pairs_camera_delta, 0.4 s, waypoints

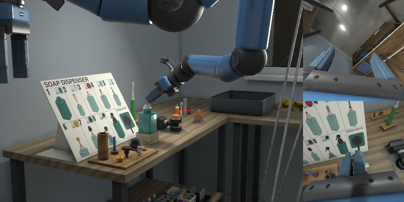R -3 -12 1423, -67 53 51, 53 -13 84, 11. L -259 -50 669, 0 99 15, 2 15 -99, 94. Base. Camera 386, 0 -99 -15

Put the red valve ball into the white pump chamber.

R: position x=-14 y=+11 z=+12 rotation rx=+0.0 ry=+0.0 rz=-0.1 grip=-1 | L: position x=+0 y=+0 z=+0 | base forward=+0 left=+0 turn_left=+0.0
